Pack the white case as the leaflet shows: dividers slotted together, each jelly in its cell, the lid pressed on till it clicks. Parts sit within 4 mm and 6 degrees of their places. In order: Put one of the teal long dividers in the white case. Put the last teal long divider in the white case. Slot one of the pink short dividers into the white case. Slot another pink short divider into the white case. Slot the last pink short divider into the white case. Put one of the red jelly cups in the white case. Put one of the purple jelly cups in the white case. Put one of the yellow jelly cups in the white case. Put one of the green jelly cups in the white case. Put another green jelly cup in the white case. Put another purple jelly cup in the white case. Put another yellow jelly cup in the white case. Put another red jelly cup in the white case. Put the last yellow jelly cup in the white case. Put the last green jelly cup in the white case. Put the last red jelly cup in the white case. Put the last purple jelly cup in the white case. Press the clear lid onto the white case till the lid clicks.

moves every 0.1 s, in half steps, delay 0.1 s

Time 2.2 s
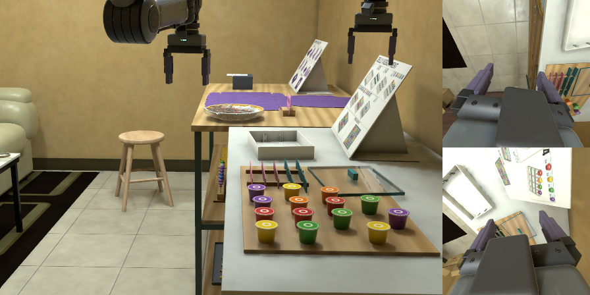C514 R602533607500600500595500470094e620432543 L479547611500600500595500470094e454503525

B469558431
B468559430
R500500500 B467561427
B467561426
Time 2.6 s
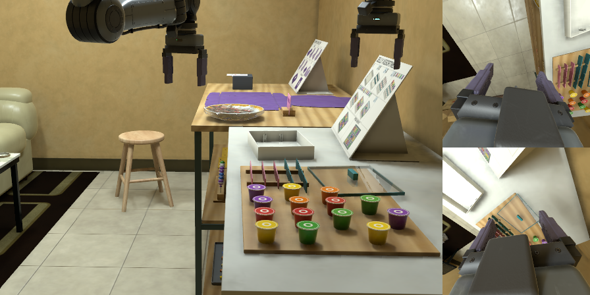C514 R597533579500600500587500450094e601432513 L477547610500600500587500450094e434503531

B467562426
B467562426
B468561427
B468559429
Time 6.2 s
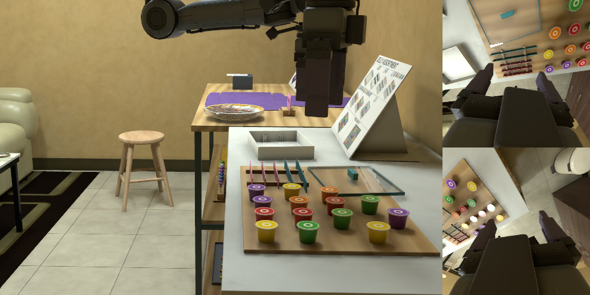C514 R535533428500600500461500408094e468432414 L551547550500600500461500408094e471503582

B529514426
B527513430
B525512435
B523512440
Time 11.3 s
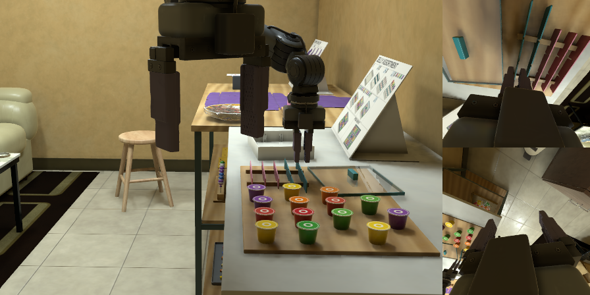C514 R498533380500600500419500441094e435432403 L550588559500600500400500503014e481490592

L499532502
L500518500
L500506500
hold
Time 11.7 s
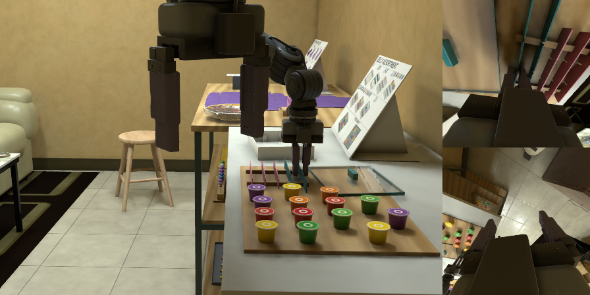C514 R497533380500600500419500441094e435432403 L550595559500600500400500504014e485491593

L500500500500500500486
hold
hold
hold
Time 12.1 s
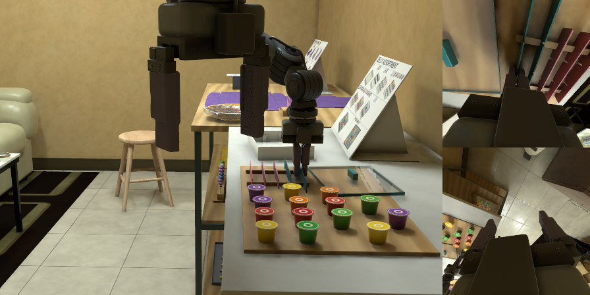C514 R498533380500600500419500441094e435432403 L550596559500600500400500504002e485491594

hold
hold
L500472500
L499444502
L501430517e459492484
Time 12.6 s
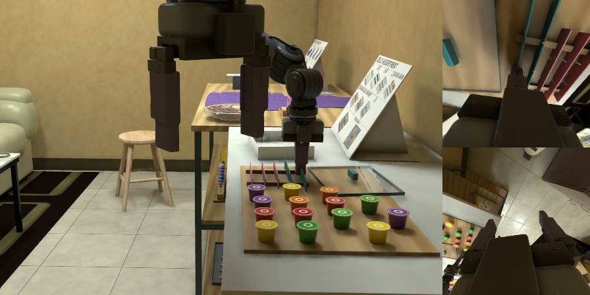C514 R498533380500600500419500441094e435432403 L550593559500600500400500504001e484490593

L500428538e456494473
L501454568500496500500e471494486
L503486594500494500500
L501500606499494502500
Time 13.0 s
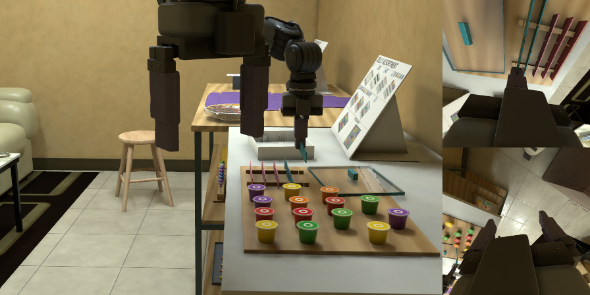C514 R497533380500600500419500441094e435432403 L550580565500600500400500504001e476489590

L501500606499494502500
L502500604500494500500
L503500606502494501500
L501500606502494501500e514484534
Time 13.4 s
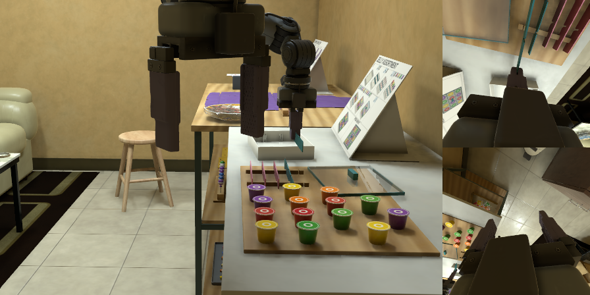C514 R498533380500600500419500441094e435432403 L550579591500600500400500498001e477486596

L504500604500496500500e515484532
L502500602500496500500e520484534
L504500604500494500500
L502500602500494500500
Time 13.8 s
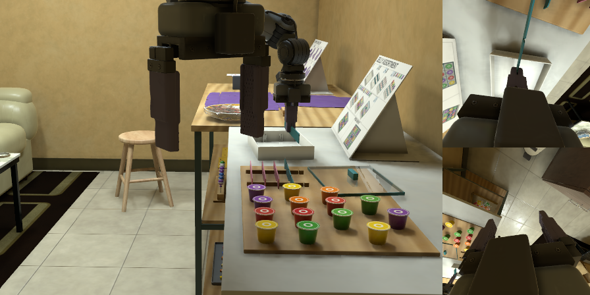C514 R497533380500600500419500441094e435432403 L550579614500600500400500494001e481482604

L501498599500494500500
L503498581
L502500559503498499500
L501508530
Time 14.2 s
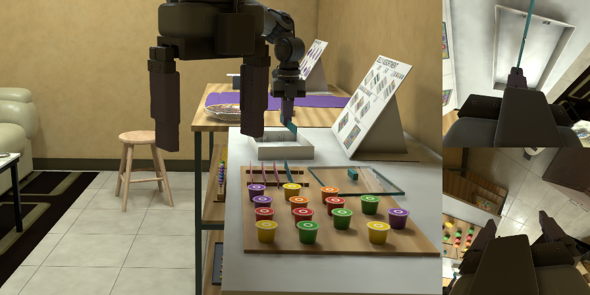C514 R498533380500600500419500441094e435432403 L551579636500600499400500490001e487478612

L498514508
L500512500500500500500
L500510500
L500508500
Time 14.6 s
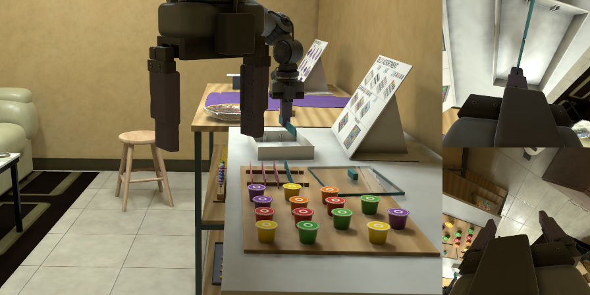C514 R497533380500600500419500441094e435432403 L551582640500600500401500490001e489478614

L501504498
hold
L502500501
hold
hold
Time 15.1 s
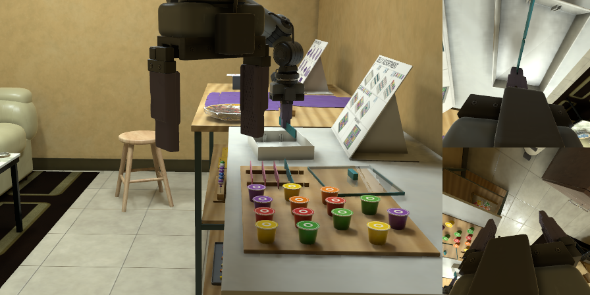C514 R498533380500600500419500441094e435432403 L551583640500600500401500490001e490478613

hold
L504510493496502501500
L506516487492504499500
L505514491
L499510497498502499500
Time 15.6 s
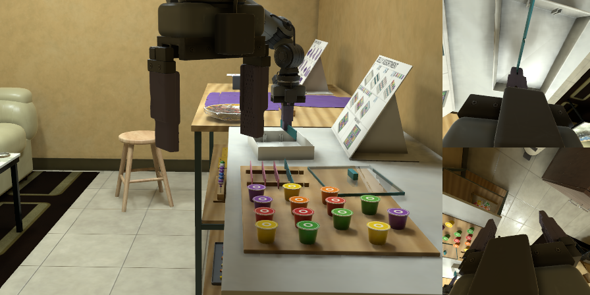C514 R497533380500600500419500441094e435432403 L552584638500600498400500491001e492479613

L500510500500502500500e504508493
L502512501
L500508500
L499504504502500501500
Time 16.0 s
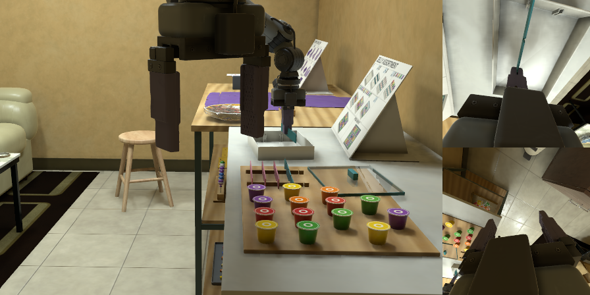C514 R498533380500600500419500441094e435432403 L552587638500600496400500492001e493480612

L499506504504500501500
L500508500504500499500
L500514500
L500520500502500501500
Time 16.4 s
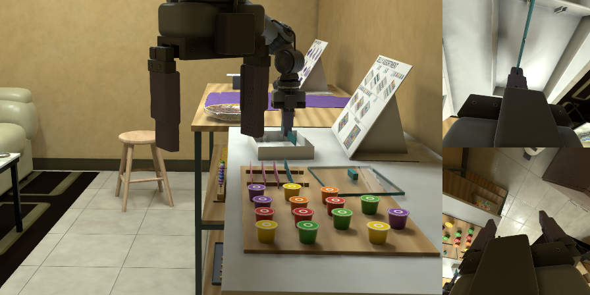C514 R498533380500600500419500441094e435432403 L552588638500600498400500492001e493480612

L502522501
L500524500
L500524500
L500520500
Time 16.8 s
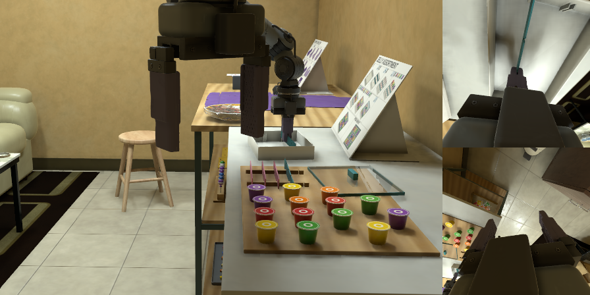C514 R498533380500600500419500441094e435432403 L552593638500600499400500492001e496482611

L500512500
L501506498
hold
L500502500
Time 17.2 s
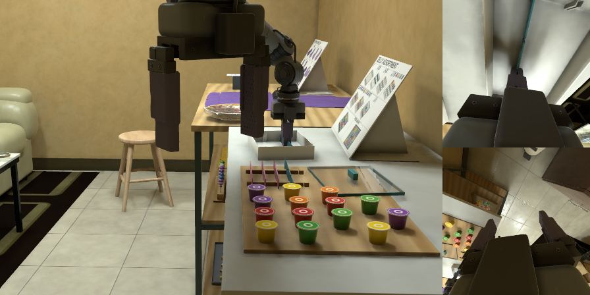C514 R498533380500600500419500441094e435432403 L552596638500600500400500492001e497483611

L500502500500500500500
hold
L500502500500500500513
hold
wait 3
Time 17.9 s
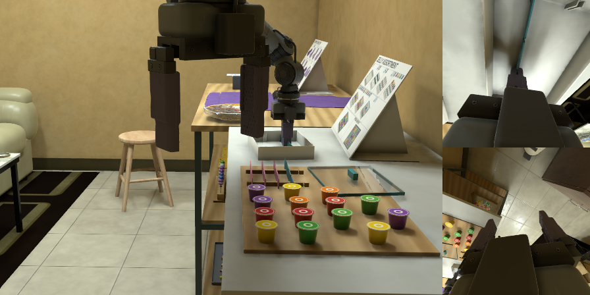C514 R498533380500600500419500441094e435432403 L552597638500600500400500492002e497483611

hold
hold
hold
L500474500
L499448496
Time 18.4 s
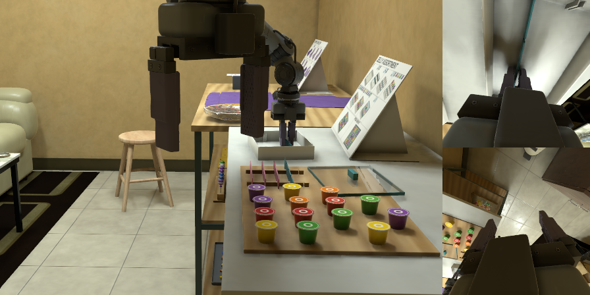C514 R498533380500600500419500441094e435432403 L552596638500600500400500492014e497483611

L495438477
L492440453498502499500e449494489
L488464427498504499500e451504476
L486490407499504502500e459512465
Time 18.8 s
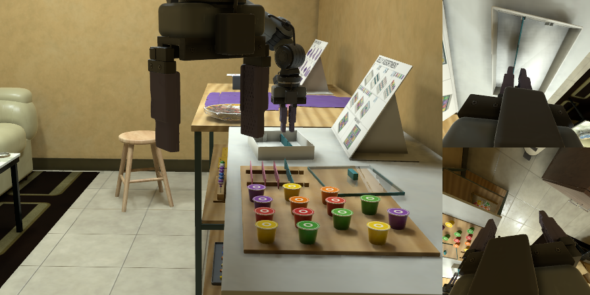C514 R498533380500600500419500441094e435432403 L551583631500600500400500493014e488480611

L488500397499504502500
L487500399500504500500
L486500403500504500500
L486502401498504499500
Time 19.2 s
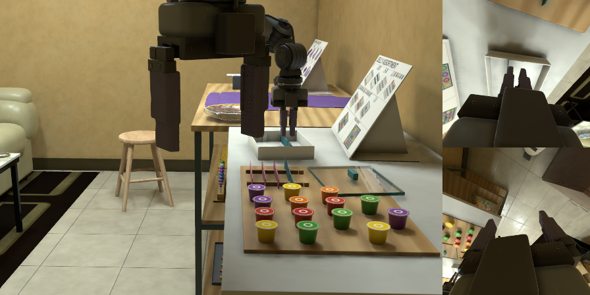C514 R498533380500600500419500441094e435432403 L548583609500600500400500496014e479483603

L489502399498504499500e473512460
L486500401500504500500e475512460
L486500401500506500500e477508467
L488500403e489500488
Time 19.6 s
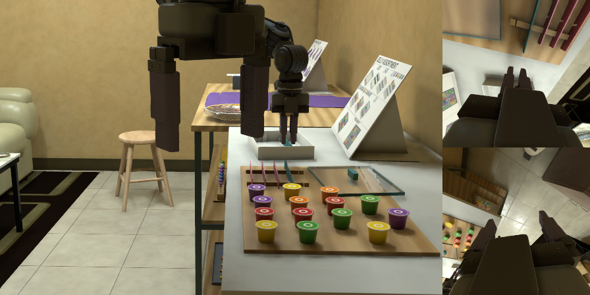C514 R497533380500600500419500441094e435432403 L545583586500600500400500500014e473485594

L488500401500504500500e501496504
L488502408500506500500
L488508427
L492514449
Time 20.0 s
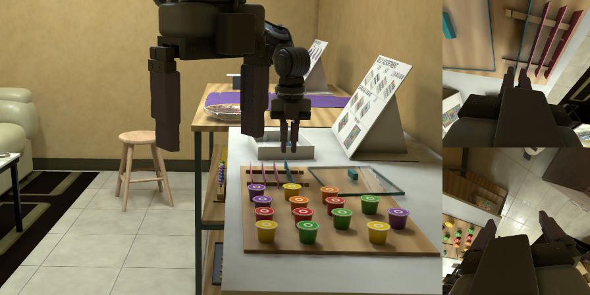C514 R498533380500600500419500441094e435432403 L543583568500600500400500503014e472485593

L495514475
L500510494
hold
hold
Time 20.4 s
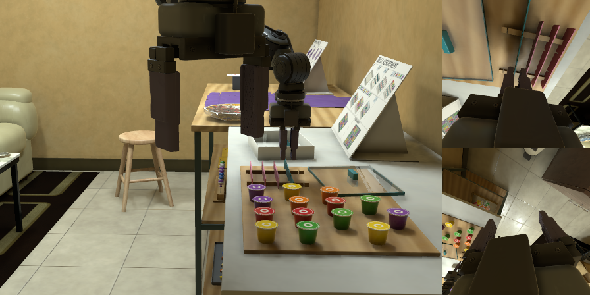C514 R498533380500600500419500441094e435432403 L542586561500600500400500504014e474486593

hold
L499522496
L500542494
L502544494
L501538498
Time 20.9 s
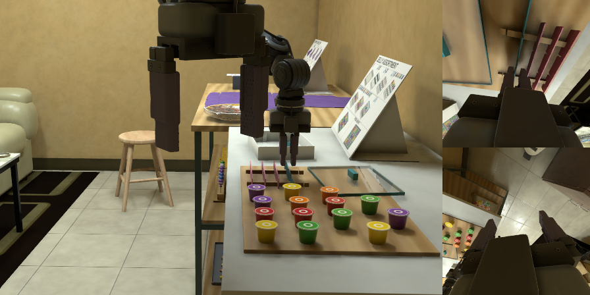C514 R497533380500600500419500441094e435432403 L542590560500600500400500504014e476487594

L499522502
L500506500
hold
L500500500500500500486
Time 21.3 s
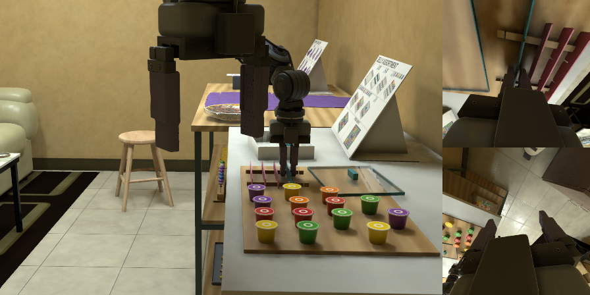C514 R497533380500600500419500441094e435432403 L542596560500600500400500504014e479488594

hold
hold
hold
hold
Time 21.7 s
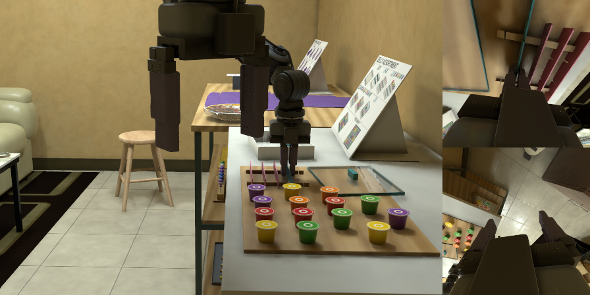C514 R498533380500600500419500441094e435432403 L542596560500600500400500504003e479488594

hold
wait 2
L500474500
L499446502
L499430515e459484491
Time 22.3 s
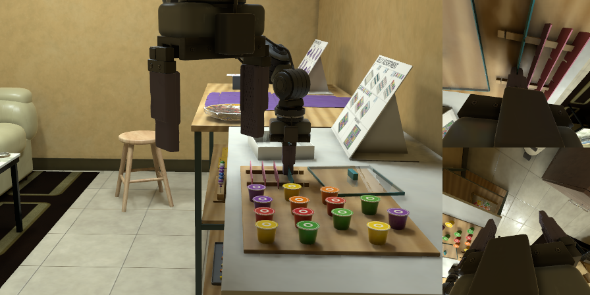C514 R498533380500600500419500441094e435432403 L542595560500600500400500504001e478487594

L500428534e458484486
L498454565500498500500e480480517
L495486591500496500500e495478534
L497498604500494500500e498478531
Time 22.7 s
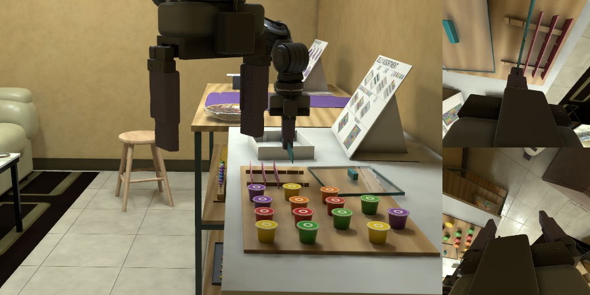C514 R497533380500600500419500441094e435432403 L542580567500600500400500503001e471483595

L494500601e499480527
L496500602499496502500e500486519
L496500602500496500500e503488518
L497500600500496500500e506484525
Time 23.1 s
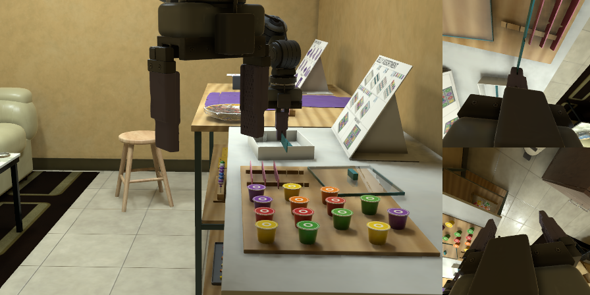C514 R497533380500600500419500441094e435432403 L541580587500600500400500500001e470479601

L496500602502496501500
L498500602502496501500
L496500602500496500500
L497500600500494500500
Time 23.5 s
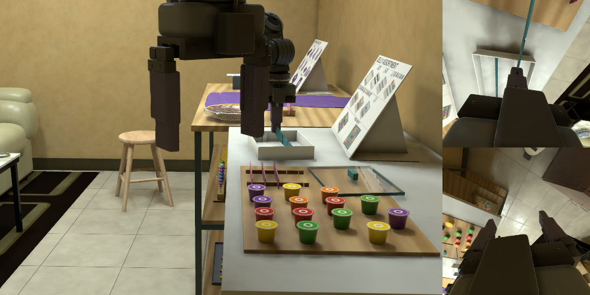C514 R498533380500600500419500441094e435432403 L540580613500600500400500496001e473475607

L496500596
L498500577500496500500
L498500558
L498506531e510502503
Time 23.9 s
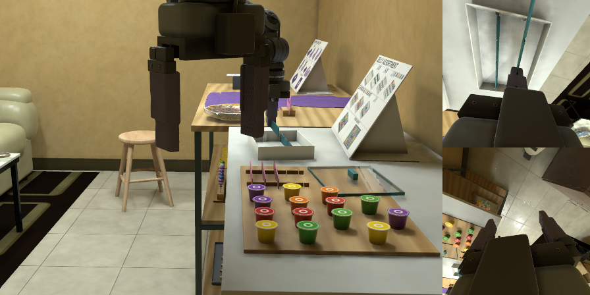C514 R498533380500600500419500441094e435432403 L539580632500600500400500493001e478471614

L499512508
L499514497
L500510500
L500508500
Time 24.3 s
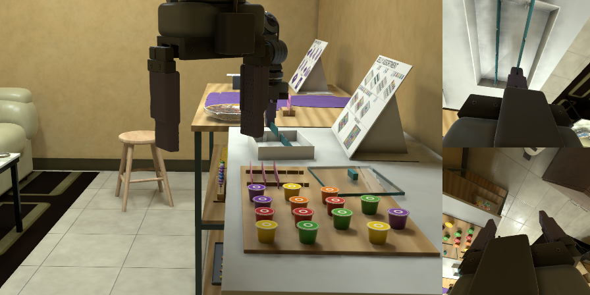C514 R497533380500600500419500441094e435432403 L539582637500600500400500492001e480472615

L500506500
hold
hold
hold
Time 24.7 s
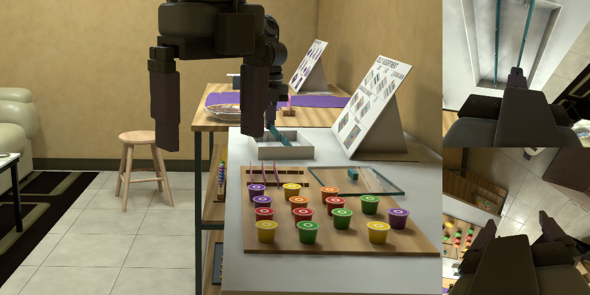C514 R498533380500600500419500441094e435432403 L539583638500600500400500492001e480473615

L501510498496500499500
L501520496494500498500
L501520496496500499500
L500516500
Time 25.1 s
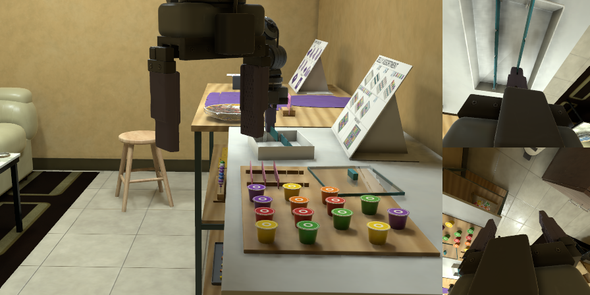C514 R498533380500600500419500441094e435432403 L539586637500600497400500492001e482474614

L499510504
L499504504
L501504503502500501500
L502508501504500499500
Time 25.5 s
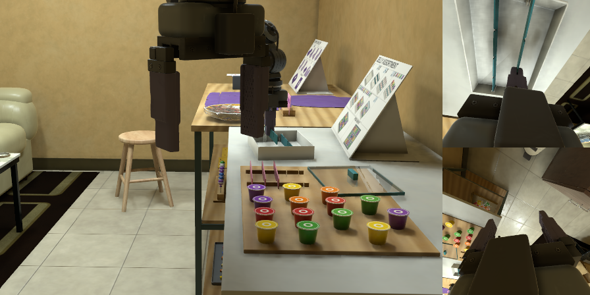C514 R497533380500600500419500441094e435432403 L539588638500600497400500492001e483474614

L500514500504500499500
L498520499
L500524500502500501500
L501526498
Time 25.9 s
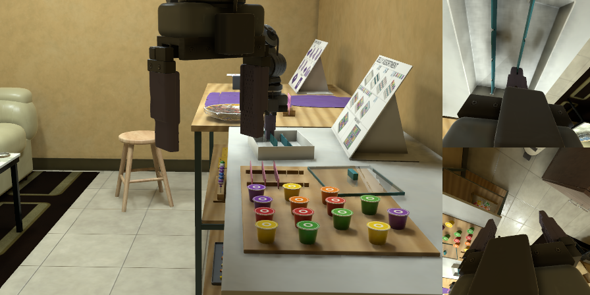C514 R497533380500600500419500441094e435432403 L539591638500600500400500492001e484476613

L500524500
L500518500
L500510500
L500506500
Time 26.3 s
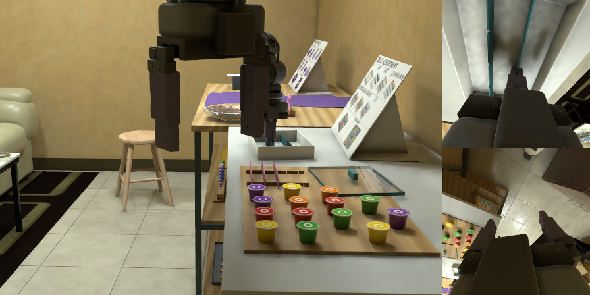C514 R498533380500600500419500441094e435432403 L539596637500600500400500492001e487478613

hold
L500500500
hold
hold
L500500500500500500513
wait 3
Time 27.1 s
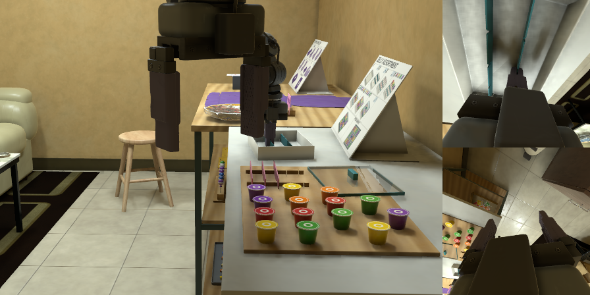C514 R498533380500600500419500441094e435432403 L539597637500600500400500492001e487478612

hold
hold
hold
hold
L500472500
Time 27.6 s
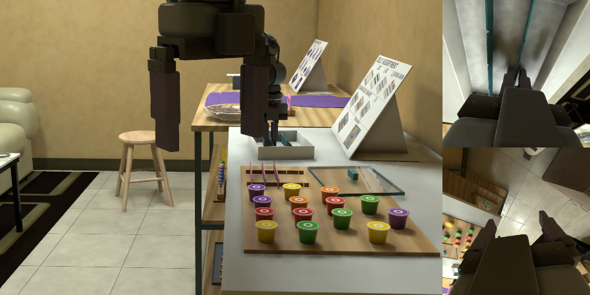C514 R498533380500600500419500441094e435432403 L539597637500600500400500492014e487478612

L499446496
L495438475e454482498
L495444444500502500500e450488486
L494466416500504500500e455498477
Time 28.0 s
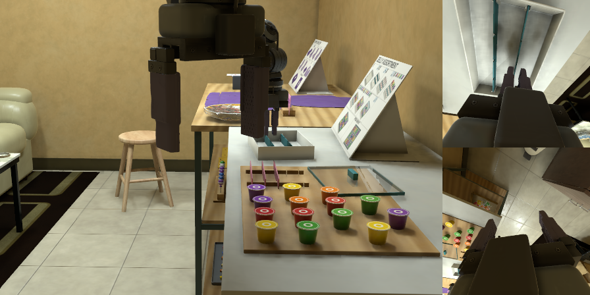C514 R498533380500600500419500441094e435432403 L539585634500600500400500492014e481475613

L494490401498504499500e464508467
L495500393498504499500e470514463
L493500393499504502500e472514463
L493502393500504500500
